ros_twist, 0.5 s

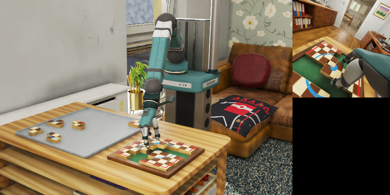R 680 270 49, 0 28 -96, 100 1 0, 37, tips 15 10 125, 15 81 125, 7 44 65. Base. Camera 1786 1024 610, -79 -56 -27, -58 82 0

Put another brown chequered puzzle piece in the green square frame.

twist: {linear: {x: 0.002, y: -0.001, z: -0.018}, angular: {x: 0.03, y: 0.00, z: -0.03}}
gripper: {position: 0.022}
thumb: {thumb_x: 0.000, thumb_y: 0.000, thumb_z: 0.000}
index: {index_x: 0.000, index_y: 0.000, index_z: 0.000}
middle: {middle_x: 0.000, middle_y: 0.000, middle_z: 0.000}
cmd_vel: {linear: {x: 0.000, y: 0.000}, angular: {z: 0.000}}
